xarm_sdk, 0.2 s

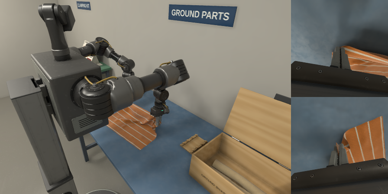R 501 -91 85, -12 -5 -99, -99 2 12, 2. L 508 284 85, -12 0 -99, -2 -100 0, 2. Base. Camera -119 -760 803, 53 69 -49, 79 -62 -1
right.set_servo_cartesian([501.3, -91.0, 85.3, 173.1, -3.2, -90.8])
right.set_gripper_position(16)
left.set_servo_cartesian([507.6, 284.2, 85.5, 179.9, 7.0, -1.2])
left.set_gripper_position(14)
base.move(0.0, 0.0, 0.0)

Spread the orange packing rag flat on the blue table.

right.set_servo_cartesian([527.9, -91.7, 63.2, 175.5, -2.7, -90.9])
right.set_gripper_position(29)
left.set_servo_cartesian([534.2, 283.6, 62.3, 180.4, 4.6, -1.2])
left.set_gripper_position(0)
